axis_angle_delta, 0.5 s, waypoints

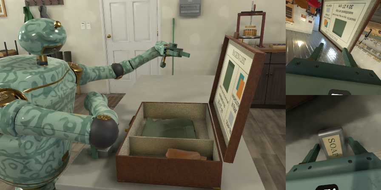R 306 28 18, 0 0 -100, -12 -99 0, 90. L 637 418 347, 57 -82 -4, 80 57 -18, 60. Base. Camera 636 -835 546, -15 94 -31, 99 15 -4

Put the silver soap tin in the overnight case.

right position: 0.0 0.0 -0.1; gripper: 5.5
left position: 0.0 0.0 0.0; rotation: 0.28 0.73 -0.62 0.1
base: 0.0 0.0 0.0
